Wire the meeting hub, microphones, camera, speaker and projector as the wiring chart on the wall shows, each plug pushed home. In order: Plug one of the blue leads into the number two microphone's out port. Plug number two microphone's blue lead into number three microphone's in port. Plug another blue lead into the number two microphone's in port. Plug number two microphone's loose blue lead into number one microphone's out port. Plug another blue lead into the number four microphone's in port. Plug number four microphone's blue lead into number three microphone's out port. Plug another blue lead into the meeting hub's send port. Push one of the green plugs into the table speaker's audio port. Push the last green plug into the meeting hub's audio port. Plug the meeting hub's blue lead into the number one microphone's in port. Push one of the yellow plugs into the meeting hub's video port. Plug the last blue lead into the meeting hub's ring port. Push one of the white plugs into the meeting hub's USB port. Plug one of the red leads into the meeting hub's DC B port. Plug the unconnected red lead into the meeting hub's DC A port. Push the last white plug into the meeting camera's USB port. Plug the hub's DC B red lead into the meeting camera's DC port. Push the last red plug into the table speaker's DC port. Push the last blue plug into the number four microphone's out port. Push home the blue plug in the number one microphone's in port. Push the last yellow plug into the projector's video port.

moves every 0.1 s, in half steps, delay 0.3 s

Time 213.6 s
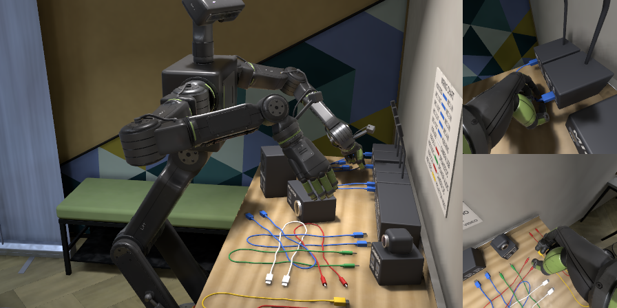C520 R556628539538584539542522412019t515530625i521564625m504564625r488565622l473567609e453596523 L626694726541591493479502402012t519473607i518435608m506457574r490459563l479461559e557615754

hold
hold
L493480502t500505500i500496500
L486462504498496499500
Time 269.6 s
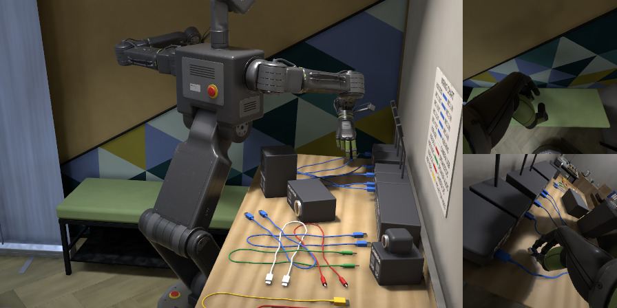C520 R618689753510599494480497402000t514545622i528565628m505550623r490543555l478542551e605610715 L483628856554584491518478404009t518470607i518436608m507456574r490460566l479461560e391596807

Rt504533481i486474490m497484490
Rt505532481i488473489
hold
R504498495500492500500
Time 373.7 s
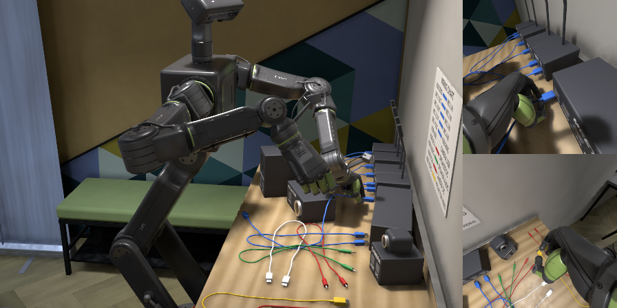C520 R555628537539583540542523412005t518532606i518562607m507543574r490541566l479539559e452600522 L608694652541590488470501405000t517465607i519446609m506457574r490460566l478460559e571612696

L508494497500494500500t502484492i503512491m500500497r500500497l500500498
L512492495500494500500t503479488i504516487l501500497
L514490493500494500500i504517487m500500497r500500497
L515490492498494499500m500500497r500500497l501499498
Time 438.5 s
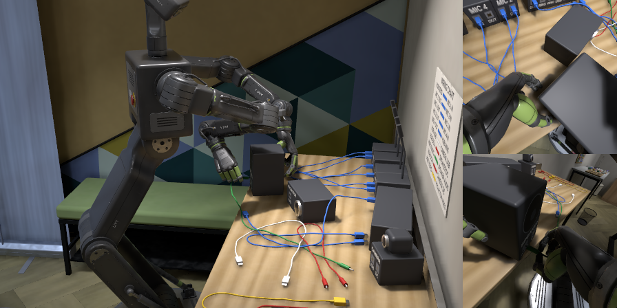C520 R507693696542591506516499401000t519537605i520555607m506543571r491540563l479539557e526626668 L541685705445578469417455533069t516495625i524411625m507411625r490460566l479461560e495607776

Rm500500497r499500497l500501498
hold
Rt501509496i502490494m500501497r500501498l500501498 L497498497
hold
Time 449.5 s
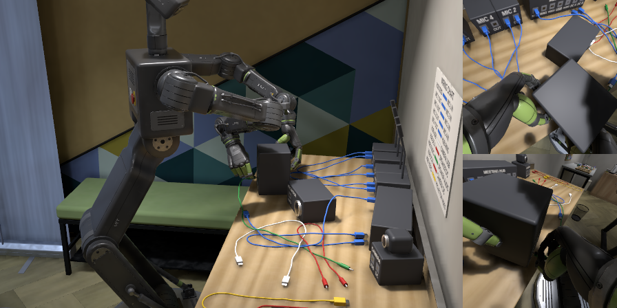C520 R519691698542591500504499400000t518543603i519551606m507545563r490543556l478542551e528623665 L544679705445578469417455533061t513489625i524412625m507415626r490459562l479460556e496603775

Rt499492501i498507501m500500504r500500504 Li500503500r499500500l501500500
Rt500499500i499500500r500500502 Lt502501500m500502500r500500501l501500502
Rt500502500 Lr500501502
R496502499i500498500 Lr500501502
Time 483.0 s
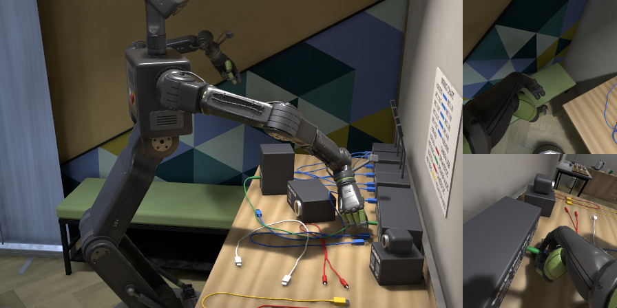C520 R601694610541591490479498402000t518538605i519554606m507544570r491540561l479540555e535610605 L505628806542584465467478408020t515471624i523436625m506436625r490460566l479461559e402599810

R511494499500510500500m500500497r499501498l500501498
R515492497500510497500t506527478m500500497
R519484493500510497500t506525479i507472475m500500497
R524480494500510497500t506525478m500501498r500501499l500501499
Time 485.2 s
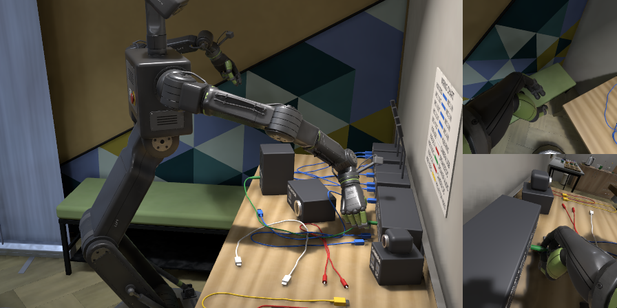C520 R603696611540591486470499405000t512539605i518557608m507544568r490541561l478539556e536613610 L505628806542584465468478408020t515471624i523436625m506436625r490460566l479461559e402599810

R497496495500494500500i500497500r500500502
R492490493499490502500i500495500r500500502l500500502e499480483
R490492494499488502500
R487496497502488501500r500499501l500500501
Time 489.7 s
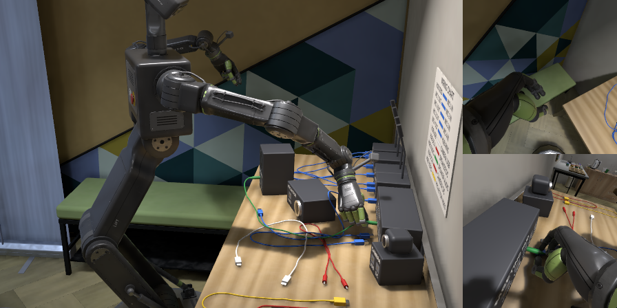C520 R601693611541591488476498403007t518531607i518562608m506543573r490541564l479539559e536609606 L505628806542584465467478408020t515471624i523436625m506436625r490460566l479461559e402599810

hold
Rt500504500i501495500
hold
Rt500504500i501495500
Ri500499500
Rt499502500
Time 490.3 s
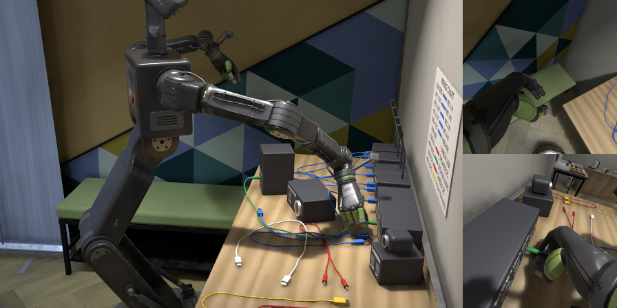C520 R601693611540591488476498403002t518534606i518559608m506543574r490540566l479539560e536609606 L505628806542584465467478408020t515471624i523436625m506436625r490460566l479461559e402599810

Rt499500500
R500498497t500499499i500496498
Rt501500498i501495497m500500497r500500497l500500497
Rl501500497
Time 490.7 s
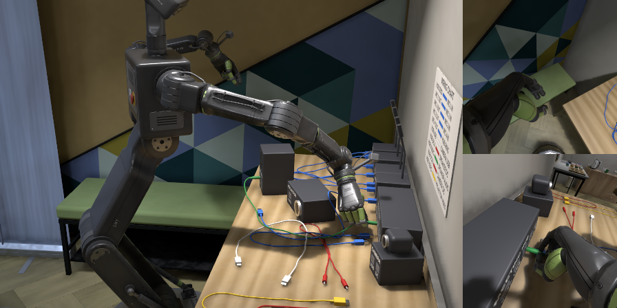C520 R601693611540591488476498403000t518537607i519558608m506543574r490540566l479539560e536609606 L505628806542584465467478408020t515471624i523436625m506436625r490460566l479461559e402599810

Rt500503499i501496499m500500497r500500497
Rt500503499m500500497r500500497l501501498
Rm500500497l500500498
Rt500503498i500496498m500500497r500500497l500500498
Rt500504499m500500497r500500497l500500498
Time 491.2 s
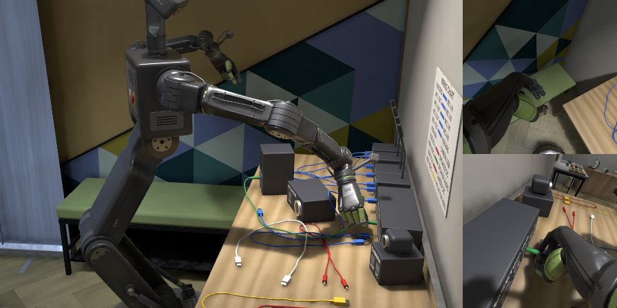C520 R601693610540591488476498403000t518536605i519555607m506543571r490540563l479539557e536609606 L505628806542584465467478408020t515471624i523436625m506436625r490460566l479461559e402599810

Rm500500497l500501498
Rt501504498i501495498m500500497r500501498l500501498
Rt501505497i501494497l500501498
Rm500501498r499501499
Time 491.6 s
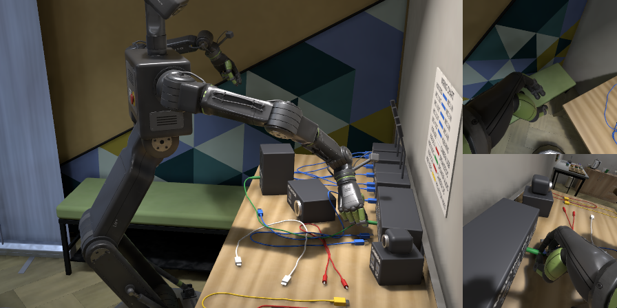C520 R601693610540591488476498403000t518536606i519555608m506543567r491540560l479540554e536609606 L505628806542584465467478408020t515471624i523436625m506436625r490460566l479461559e402599810

Rt501506497i502493496r499501499l500501499
Rt501508496i502491495m500501499l500501499
R501496498500502500500t501510495i502490494r500501499
R507494498i501489494r500501499
R510494498500502500500r500502499
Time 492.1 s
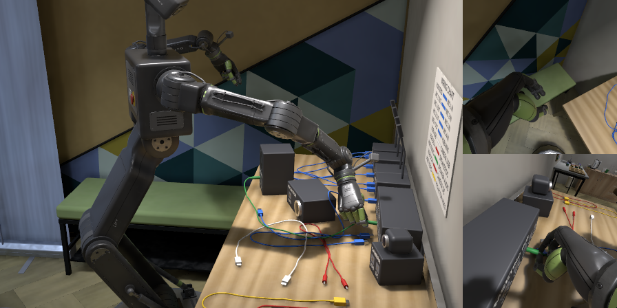C520 R601693611540591488476498403000t518537606i519554608m506544563r490541557l478541552e536609606 L505628806542584465467478408020t515471624i523436625m506436625r490460566l479461559e402599810

R510494498501504498500t502510495
R511494496
hold
hold
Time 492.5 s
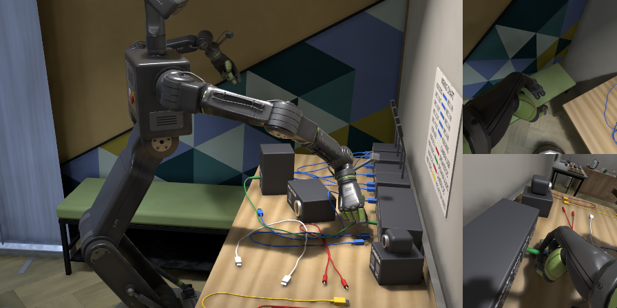C520 R601693610540591488475498403000t517537606i519554608m506545563r490542556l478542551e536609606 L505628806542584465467478408020t515471624i523436625m506436625r490460566l479461559e402599810

R513494498498502499500
R515494497500504500500
R517492496501506498500
R520492496501506498500
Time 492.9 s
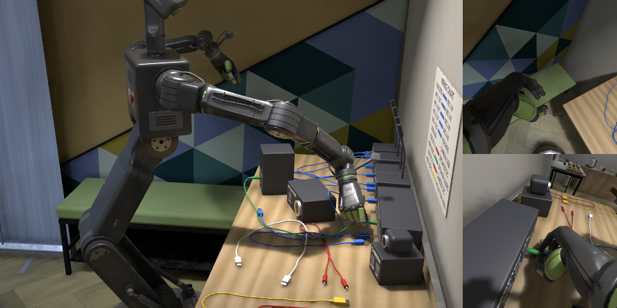C520 R602693610540591487473499404000t516537606i519554608m506545563r490543556l478542551e536609607 L504628806542584465467478408020t515471624i523436625m506436625r490460566l479461559e402599810

hold
hold
hold
R520492496
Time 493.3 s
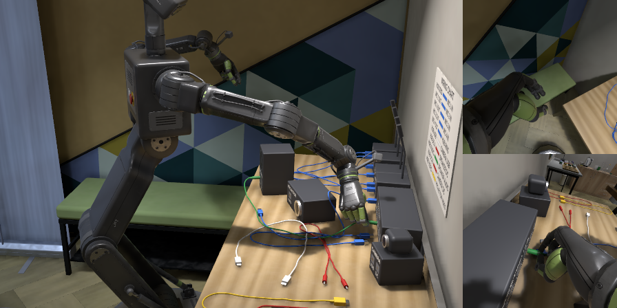C520 R602692610539591486469498405000t515537606i519555608m506545563r490543556l478542551e536610609 L504628806542584465467478408020t515471624i523436625m506436625r490460566l479461559e402599810

R522492496498502499500
R522492496498504499500
R518494497500504500500
hold
R517494496501502498500
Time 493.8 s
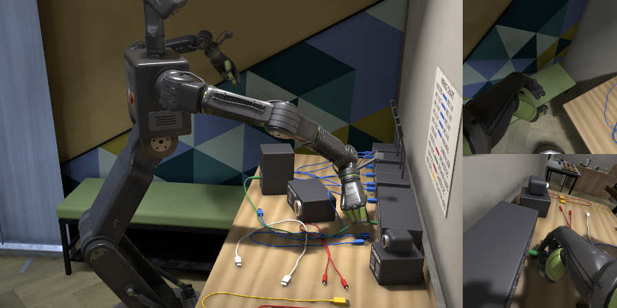C520 R603692610539591485468498405000t511537606i519555608m506545563r490543556l478542551e537611610 L504628806542584465467478408020t515471624i523436625m506436625r490460566l479461559e402599810

hold
hold
R517494496501504498500t509517490i504482488r500500501
R520494496501508498500t510523484i506477482
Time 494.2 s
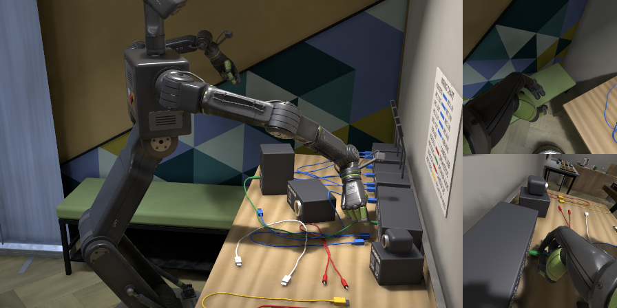C520 R603692610539591484466498406000t510537605i519555608m506545563r490543556l478542551e537611611 L504628806542584465467478408020t515471624i523436625m506436625r490460566l479461559e402599810

R521492494500510500500t511524484i506476481
R521492494498508499500r500500499
R520492496500506497500t511523484
hold
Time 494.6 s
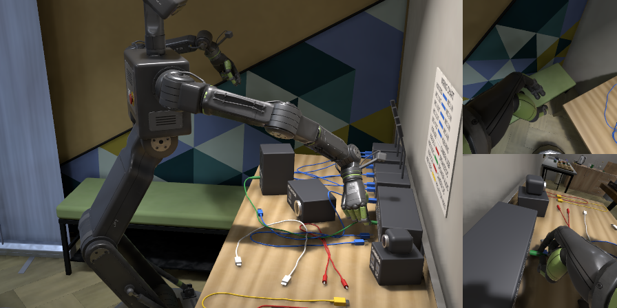C520 R604692610538591483463498407000t510538605i519555608m506545563r490543557l478542551e537612612 L504628806542584465467478408020t515471624i523436625m506436625r490460566l479461559e402599810

hold
R521490494501504498500
R522490493501508498500
R522488493498508499500
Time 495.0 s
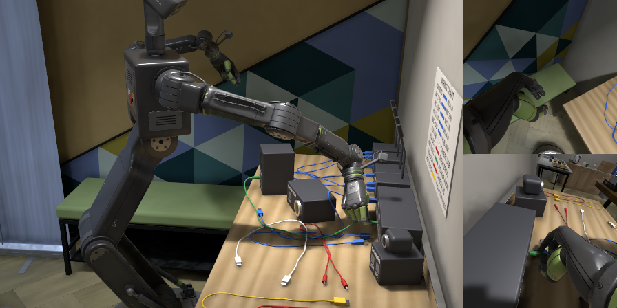C520 R604692610537591481459498409000t508539605i519555608m506545563r490543556l478542551e537613615 L504628806542584465467478408020t515471624i523436625m506436625r490460566l479461559e402599810

R522488493498508499500
R522488493
hold
hold
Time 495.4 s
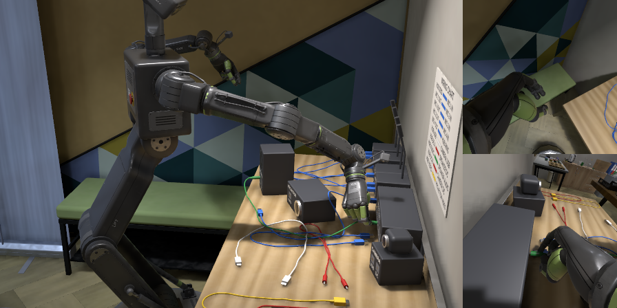C520 R604692610536591479455498411000t507540604i519555609m506545563r490543556l478542551e538614617 L504628806542584465467478408020t515471624i523436625m506436625r490460566l479461559e402599810

hold
R522490493
R522492493
hold
R521492491501500498500
hold
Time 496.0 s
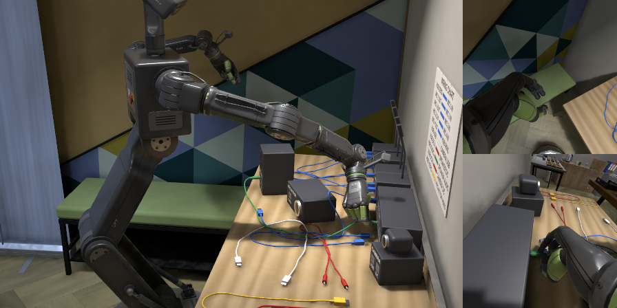C520 R604692610536591479453498412000t506540604i519555609m506545563r490543556l478542551e538615619 L504628806542584465467478408020t515471624i523436625m506436625r490460566l479461559e402599810

hold
R522492493
R522494493
hold
hold
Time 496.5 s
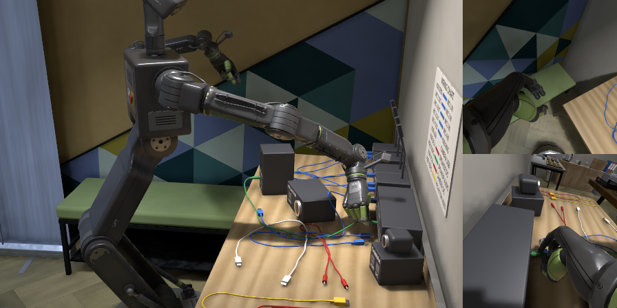C520 R604692610536591479453498412000t506540604i519555609m506545563r490543556l478542551e538615619 L504628806542584465467478408020t515471624i523436625m506436625r490460566l479461559e402599810

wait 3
R522496493
hold
R522498493
hold
hold
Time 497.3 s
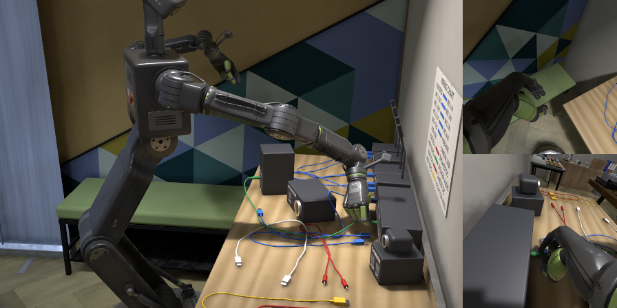C520 R605692610536591479453498412000t506541603i519555608m506545563r490543556l478542551e538615620 L504628806542584465467478408020t515471624i523436625m506436625r490460566l479461559e402599810

R521498494
hold
hold
hold
R521500494
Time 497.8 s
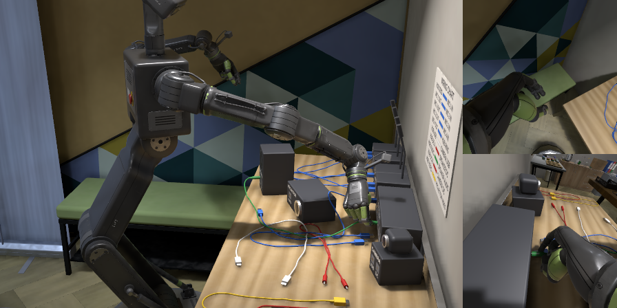C520 R605692610536591479453498412000t506541603i519555608m506545563r490543556l478542551e538616620 L504628806542584465467478408020t515471624i523436625m506436625r490460566l479461559e402599810

hold
R521500494
hold
hold
R521500494
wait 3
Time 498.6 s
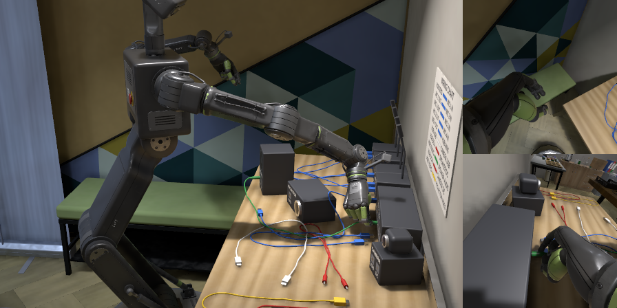C520 R605693610536591479453498412000t505541603i519555608m506545563r490543556l478542551e538616620 L504628806542584465467478408020t515471624i523436625m506436625r490460566l479461559e402599810

R521500497
hold
hold
R521498497
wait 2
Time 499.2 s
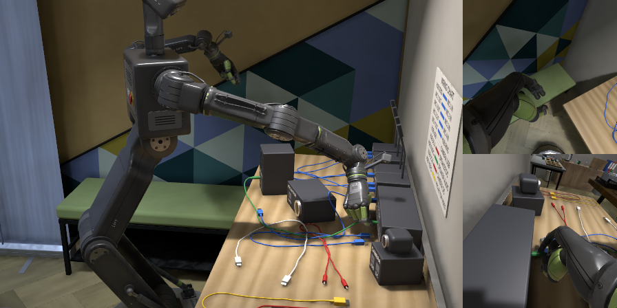C520 R605693611536591479452498412000t505541602i519555608m506545563r490543556l478542551e538616621 L504628806542584465467478408020t515471624i523436625m506436625r490460566l479461559e402599810

R522498496
R524498497
hold
R524498497t515519488
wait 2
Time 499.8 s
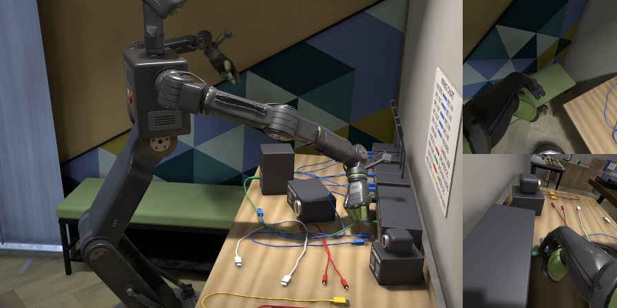C520 R605693611536591479452498412000t505541602i519555608m506545563r490543556l478542551e538616621 L504628806542584465467478408020t515471624i523436625m506436625r490460566l479461559e402599810

hold
R524498497
R525498495
R527498497
hold
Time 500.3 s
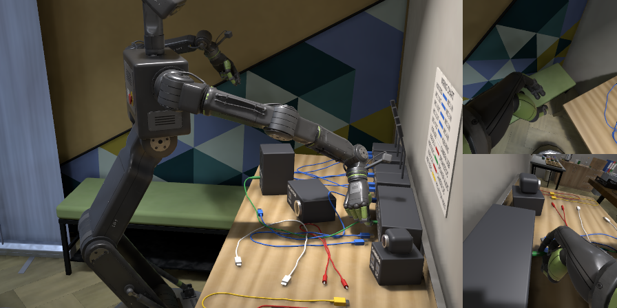C520 R605693611536591479452498412000t505541602i519555608m506545563r490543556l478542551e538617622 L504628806542584465467478408020t515471624i523436625m506436625r490460566l479461559e402599811

hold
hold
hold
hold
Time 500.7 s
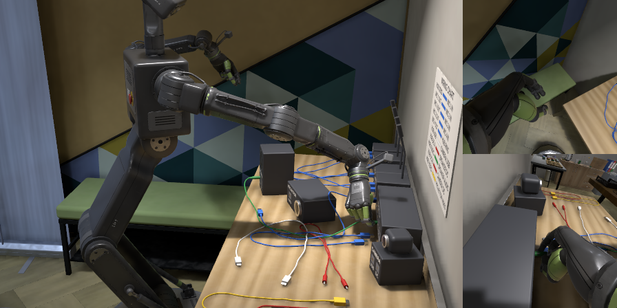C520 R607693611536591479452498412000t506540603i519555608m506545563r490543556l478542551e538617623 L504628806542584465467478408020t515471624i523436625m506436625r490460566l479461559e402599811

R511496496500484500500t508511495i503486492
R507496495500472500500t500500499i500499500
R503498497500468500500t500498500i500502500
R497502495500472500500t500497499i500503499
